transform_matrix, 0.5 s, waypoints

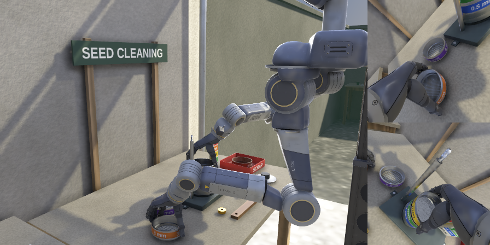R 459 2 132, 1 0 -100, 97 25 1, 96, tips 15 -9 124, 21 105 124, 4 102 125, -12 100 122, -28 105 101. L 414 281 25, 0 0 -100, -96 27 0, 96, tips 15 16 121, 21 -110 122, 4 -109 124, -12 -109 121, -28 -106 101. Base. Camera -139 1008 561, 55 -81 -21, -83 -56 0
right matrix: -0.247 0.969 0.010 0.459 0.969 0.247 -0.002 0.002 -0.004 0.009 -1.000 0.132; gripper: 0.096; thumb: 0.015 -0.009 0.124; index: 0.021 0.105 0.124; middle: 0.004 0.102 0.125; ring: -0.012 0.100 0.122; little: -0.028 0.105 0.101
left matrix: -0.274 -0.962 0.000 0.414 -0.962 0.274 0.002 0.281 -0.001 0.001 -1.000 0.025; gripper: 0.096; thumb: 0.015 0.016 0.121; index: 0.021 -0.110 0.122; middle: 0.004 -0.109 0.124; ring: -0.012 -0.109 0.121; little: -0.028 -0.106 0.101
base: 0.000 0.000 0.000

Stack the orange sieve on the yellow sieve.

right matrix: -0.251 0.968 0.003 0.460 0.968 0.251 -0.002 0.002 -0.003 0.002 -1.000 0.130; thumb: 0.015 -0.014 0.123; index: 0.021 0.111 0.121; middle: 0.004 0.108 0.125; ring: -0.012 0.105 0.122; little: -0.028 0.109 0.098
left matrix: -0.273 -0.962 0.005 0.414 -0.962 0.273 0.011 0.281 -0.012 -0.002 -1.000 0.021; gripper: 0.091; thumb: 0.015 0.013 0.123; index: 0.021 -0.106 0.124; middle: 0.004 -0.100 0.125; ring: -0.012 -0.099 0.122; little: -0.028 -0.103 0.103
